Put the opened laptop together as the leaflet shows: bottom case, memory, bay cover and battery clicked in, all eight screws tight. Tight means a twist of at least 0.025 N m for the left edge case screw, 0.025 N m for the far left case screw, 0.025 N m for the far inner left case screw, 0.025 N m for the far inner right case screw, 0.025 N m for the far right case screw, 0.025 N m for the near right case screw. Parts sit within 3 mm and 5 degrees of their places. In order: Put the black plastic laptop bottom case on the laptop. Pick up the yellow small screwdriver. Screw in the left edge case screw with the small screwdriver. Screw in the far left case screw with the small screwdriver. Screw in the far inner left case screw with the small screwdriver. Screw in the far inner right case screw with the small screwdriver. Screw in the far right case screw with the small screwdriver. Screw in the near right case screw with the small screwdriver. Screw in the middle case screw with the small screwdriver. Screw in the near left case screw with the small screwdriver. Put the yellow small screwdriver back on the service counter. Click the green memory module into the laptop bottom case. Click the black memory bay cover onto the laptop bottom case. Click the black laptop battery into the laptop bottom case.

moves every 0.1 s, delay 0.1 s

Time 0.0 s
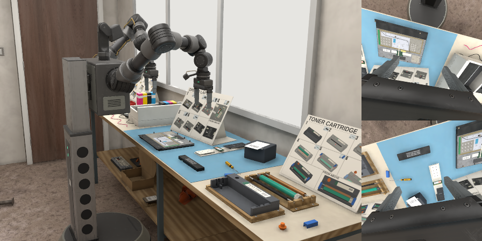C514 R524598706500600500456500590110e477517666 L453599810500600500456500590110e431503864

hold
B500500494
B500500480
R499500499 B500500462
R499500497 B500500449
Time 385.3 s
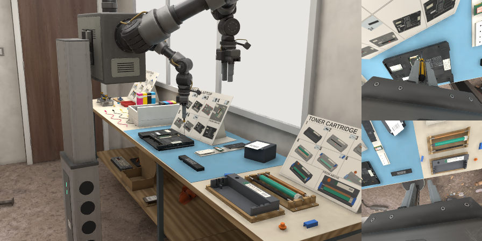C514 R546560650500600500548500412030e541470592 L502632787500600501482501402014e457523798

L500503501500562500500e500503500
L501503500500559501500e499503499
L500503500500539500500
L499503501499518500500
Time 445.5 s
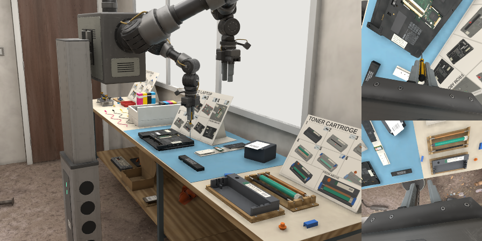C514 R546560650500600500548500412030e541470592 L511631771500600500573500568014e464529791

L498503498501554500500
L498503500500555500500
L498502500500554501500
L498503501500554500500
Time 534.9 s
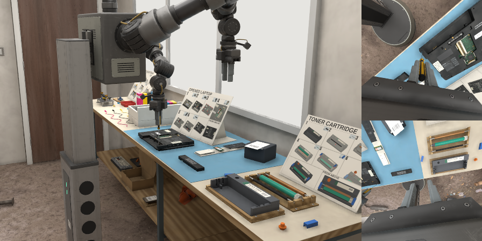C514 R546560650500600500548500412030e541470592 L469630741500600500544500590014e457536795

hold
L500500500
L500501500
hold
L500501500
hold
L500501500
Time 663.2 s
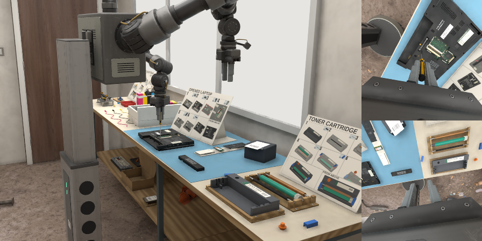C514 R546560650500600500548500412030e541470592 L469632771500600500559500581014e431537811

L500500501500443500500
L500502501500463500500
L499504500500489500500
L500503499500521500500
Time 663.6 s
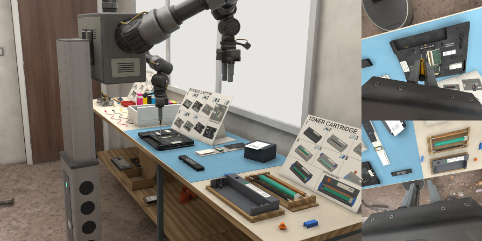C514 R546560650500600500548500412030e541470592 L469632771500600500499500600014e431539810

L500503499500545500500
L499503498500559500500e504495500
L499503498500562500500
L498503498500563500500
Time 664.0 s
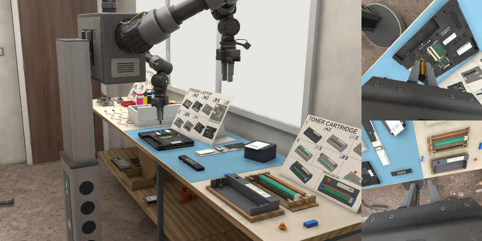C514 R546560650500600500548500412030e541470592 L469632771500600501556499583014e431538810

L499503499499562501500
L499503500499562501500e504493500
L499503499500562501500
L498503499500562500500
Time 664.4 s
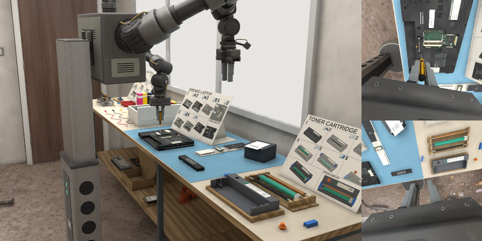C514 R546560650500600500548500412030e541470592 L469632771500600500599500512014e433535811

L497503499500563500500
L497503501499562500500
L498503501499562501500e503493500
L499503502499563501500
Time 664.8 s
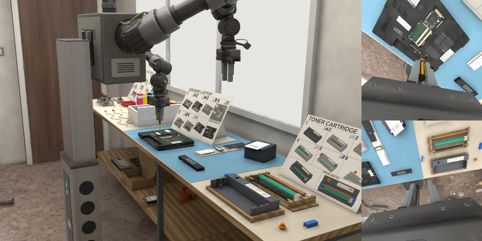C514 R546560650500600500548500412030e541470592 L468632771501600501574500433014e434533811

L499503501500562501500
L499503501500562501500
L498503501500563500500e505493499
L498503501500562500500
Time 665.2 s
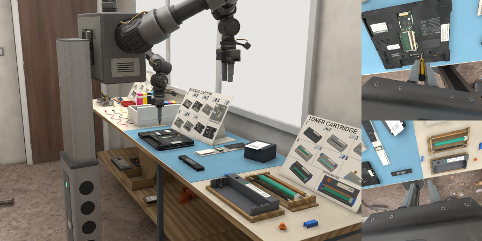C514 R546560650500600500548500412030e541470593 L468632771500600500497500400014e435530811

L499503501500561500500
L500503502500562501500
L500503502500563501500
L501503501500562501500e508494497
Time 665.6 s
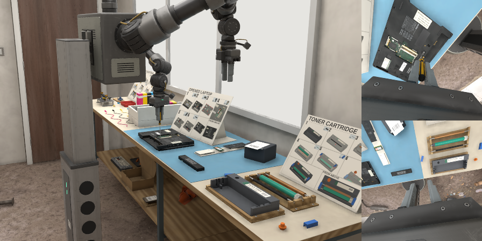C514 R546560650500600500548500412030e541470592 L468632772501600500422500437014e436527811

L501503500501558501500
L501503500501538501500
L499503501500517500500
L499503501
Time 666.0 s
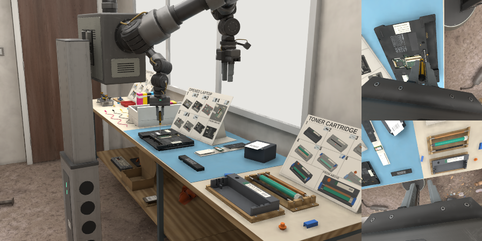C514 R546560650500600500548500412030e541470592 L469632772500600501400500496014e439525810

hold
hold
L499500500
L499498500500497500500
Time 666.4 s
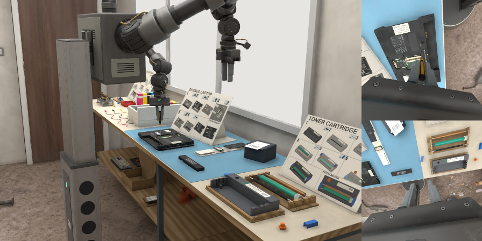C514 R546560650500600500548500412030e541470592 L469632772500600500400500497014e439525810

L499498500500477500500
L499498499500455500500
L498499499500442500500e497504501
L499499499500440500500
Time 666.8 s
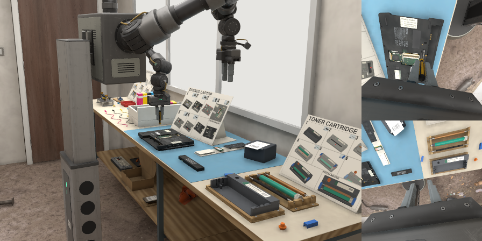C514 R546560650500600500548500412030e541470592 L468631772500600500410500457014e437526810

L499500499500439500500
L500501499500439500500
L500501498500439500500e497505501
L500500499500439500500
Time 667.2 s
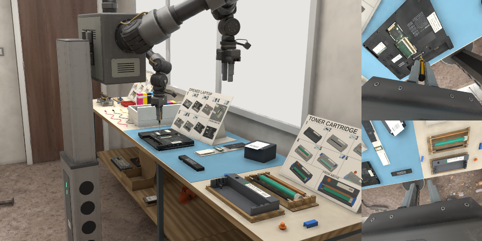C514 R546560650500600500548500412030e541470592 L468631771500600500473500404014e436528811

L500499499500440500500
L500500499500439500500
L501500499500438500500e498505500
L501500499500439500500
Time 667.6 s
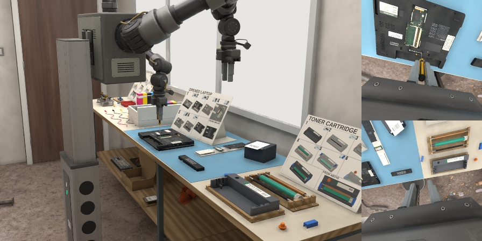C514 R546560650500600500548500412030e541470592 L468631771500600500555500417014e434531811

L502499499500439500500
L501500499500439500500
L501500499500439500500e499505499
L501500500500438500500
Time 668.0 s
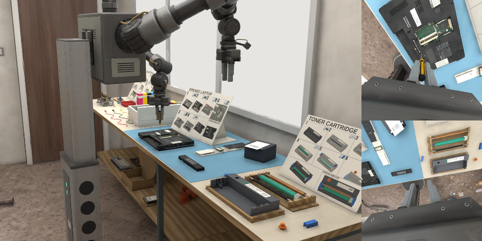C514 R546560650500600500548500412030e541470592 L469631770500600500599500487014e433533811

L501500500500439500500
L501501501500439500500
L501501501500439500500e498505500
L501500501500439500500
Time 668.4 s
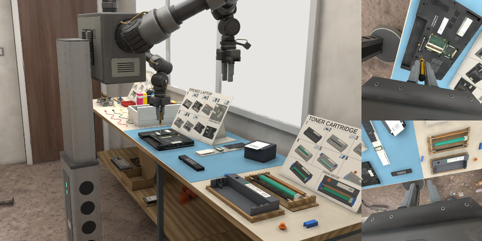C514 R546560650500600500548500412030e541470592 L469631771500600500574500567014e432536811

L500500501500440500500
L500501501500443500500
L500502501500462500500
L500503500500488500500
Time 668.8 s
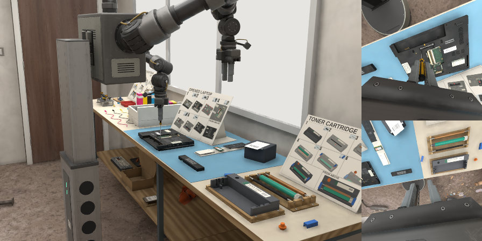C514 R546560650500600500548500412030e541470592 L469632771500600500504500600014e431538811

L500503499500521500500e502497500
L499503499500545500500
L499503499500558500500
L499503499500561500500e504494500
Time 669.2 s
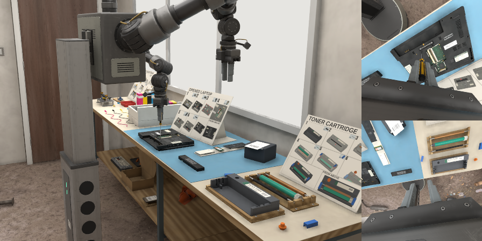C514 R546560650500600500548500412030e541470593 L469632771500600501537499593014e431538810

L500503498500563501500
L499503499500563501500
L498503499500562500500
L498503500499562500500
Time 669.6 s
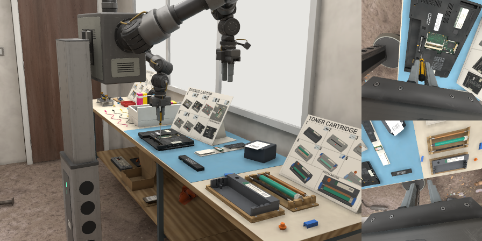C514 R546560650500600500548500412030e541470593 L469632770500600501595500532014e434535810

L498503500499562500500e503494500
L498503501499562500500
L498503500500562500500
L499503500500563501500
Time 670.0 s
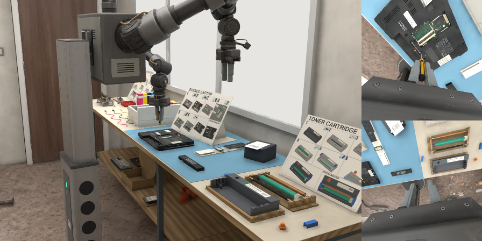C514 R546560650500600500548500412030e541470592 L468632771500600500587500450014e434533811

L499503500500563501500e505494499
L498503501500563500500
L498503502499563500500
L499503502499561501500e504495499
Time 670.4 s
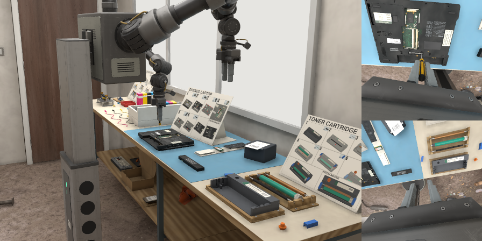C514 R546560650500600500548500412030e541469593 L468632771501600501519501402014e435530811

L500503501500562501500
L499503501500563500500
L499503501500562500500e507493497
L500503501500563501500
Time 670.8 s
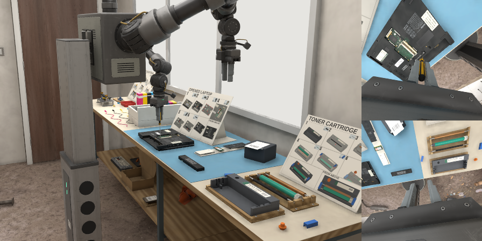C514 R546560650500600500548500412030e541470592 L468632771501600500438501421014e436528811

L501503501500562501500
L501503501500559501500e499504500
L500503501500539500500
L499503500500517500500
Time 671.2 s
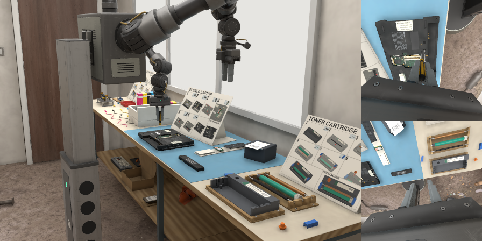C514 R546560650500600500548500412030e541470592 L469632772500600500400500490014e438525810

hold
hold
hold
L500500501
L499498500500497500500
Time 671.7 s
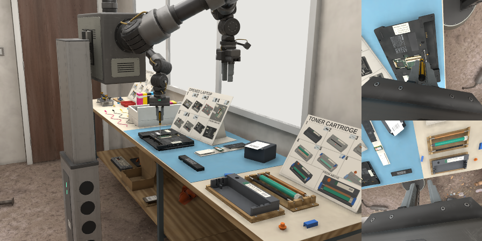C514 R546560650500600500548500412030e541470592 L469632772500600501400500497014e438526810

L499498500500477500500
L499498499500455500500
L498499499500443500500
L499500499500440500500
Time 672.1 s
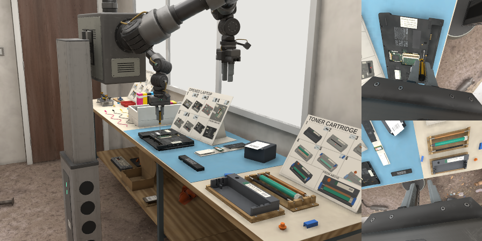C514 R546560650500600500548500412030e541470592 L468631772500600500410500457014e437527810

L500500499500439500500e496504502
L500500499500439500500
L500500499500439500500
L499500499500439500500
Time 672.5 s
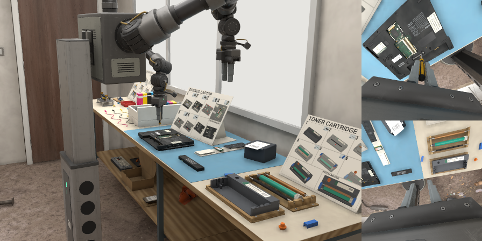C514 R546560650500600500548500412030e541470592 L468631771500600500473500404014e435530811

L500500499500439500500
L500500499500439500500e498504500
L501500498500440500500
L501500498500440500500
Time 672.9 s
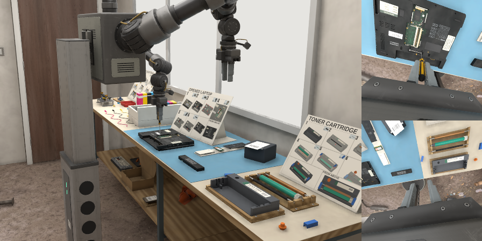C514 R546560650500600500548500412030e541470592 L468631771500600500556500417014e433532811

L501500499500439500500
L501500500500438500500e499505499
L501500500500439500500
L501500500500439500500
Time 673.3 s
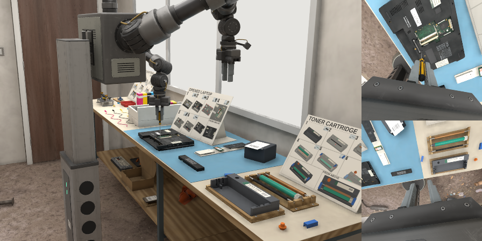C514 R546560650500600500548500412030e541470592 L469632770500600500599500487014e432535811

L501500500500438500500
L501500501500438500500e499504499
L501500501500439500500
L501500501500439500500
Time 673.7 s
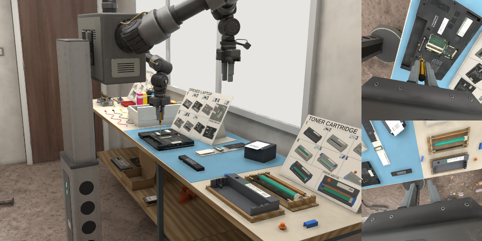C514 R546560650500600500548500412030e541470592 L469632771500600500574500567014e431537811

L500501501500439500500
L500501501500443500500e500500500
L500502500500463500500
L501503500500489500500e504494500
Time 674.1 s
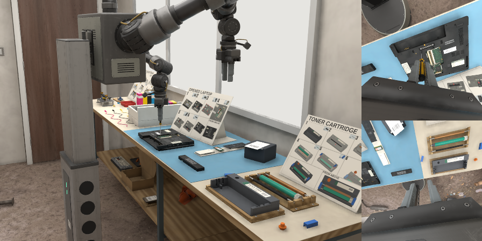C514 R546560650500600500548500412030e541470592 L469632771500600500504500600014e430539810

L499503499500521500500
L499503499500546500500
L499503499500559500500e505495499
L500503499499562501500
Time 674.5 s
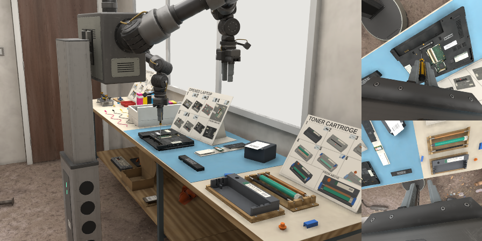C514 R546560650500600500548500412030e541470593 L469632771500600501537499593014e432537810

L499503498500563501500
L498503499500563500500
L498503499500562500500
L498503500499562500500
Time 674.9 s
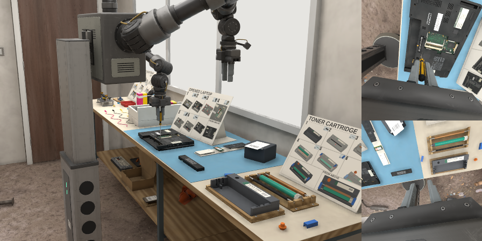C514 R546560650500600500548500412030e541470592 L469632770500600501595500532014e434534810

L497503499500562500500
L498503499500562501500
L498503500500563501500
L499503501499562501500e503494500
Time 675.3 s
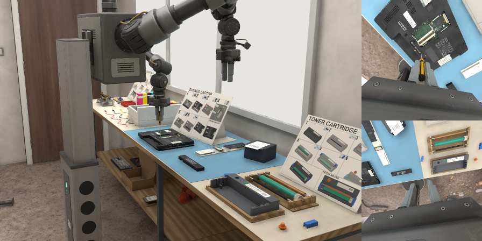C514 R546560650500600500548500412030e541470592 L469632770500600501587500450014e434533810

L498503502499563500500
L498503501500563500500
L498503501500562500500
L499503501500562501500e505494499
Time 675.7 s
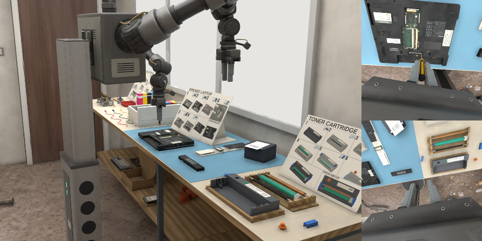C514 R546560650500600500548500412030e541470592 L468632771501600501519501402014e435530811

L500503501500563501500
L500503501500563501500
L500503501500562501500e507493498
L501503501500562501500
